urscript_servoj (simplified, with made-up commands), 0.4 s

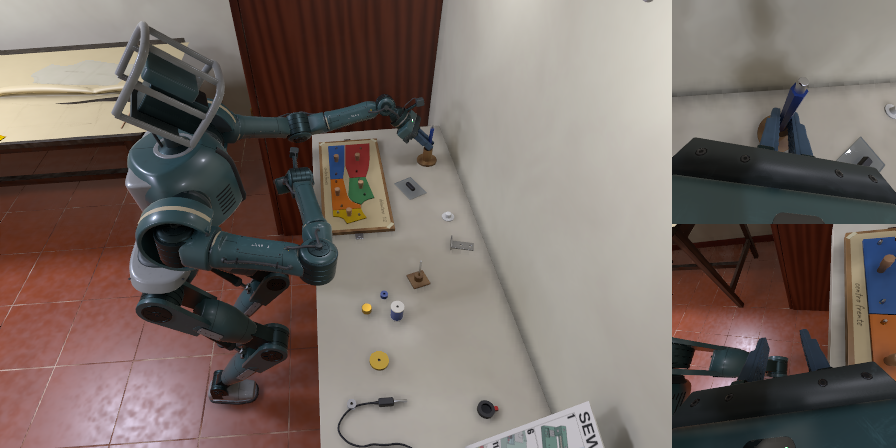R joints 82 14 -93 114 -92 42 -9, 272 160 79, -22 70 -68, 96 29 -1, 44. L joints 62 26 -26 46 -125 56 -25, 754 322 72, 72 -26 -65, -34 -94 -1, 12. Torso joints 258. Base. Camera 385 -896 979, 2 69 -72, 100 -7 -5
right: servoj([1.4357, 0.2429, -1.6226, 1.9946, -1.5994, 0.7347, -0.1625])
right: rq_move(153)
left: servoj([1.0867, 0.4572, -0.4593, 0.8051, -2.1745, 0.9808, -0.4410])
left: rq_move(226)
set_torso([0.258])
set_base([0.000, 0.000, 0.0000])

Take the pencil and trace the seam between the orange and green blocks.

right: servoj([1.4496, 0.4414, -1.6265, 2.1664, -1.7201, 0.7194, 0.0041])
left: servoj([1.1367, 0.4723, -0.4718, 0.8377, -2.1802, 1.0429, -0.3975])
left: rq_move(254)
